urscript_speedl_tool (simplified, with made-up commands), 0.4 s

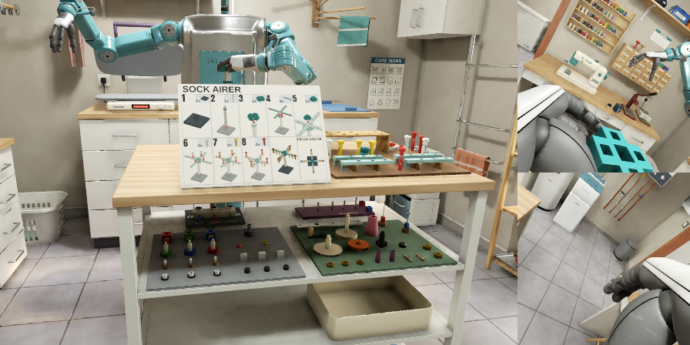R -728 -32 1549, 0 100 0, -7 0 -100, 96, tips 15 -12 123, 21 106 124, 4 106 125. L -104 20 1461, -49 25 83, 86 0 51, 47, tips 15 -3 125, 15 -86 125, 6 -44 63. Base. Camera 1208, 1 27 96, 100 -2 0

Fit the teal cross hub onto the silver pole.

right: speedl(in_tool([0.000, 0.000, 0.000, 0.00, 0.00, 0.00]), a=5)
right: rq_move(0)
right: set_thumb([0.000, 0.000, 0.000])
right: set_index([0.000, 0.000, 0.000])
right: set_middle([0.000, 0.000, 0.000])
left: speedl(in_tool([-0.011, 0.000, 0.003, 0.00, 0.00, 0.00]), a=5)
left: rq_move(170)
left: set_thumb([0.000, 0.000, 0.000])
left: set_index([0.000, 0.000, 0.000])
left: set_middle([0.000, 0.000, 0.000])
set_base([0.000, 0.000, 0.000])
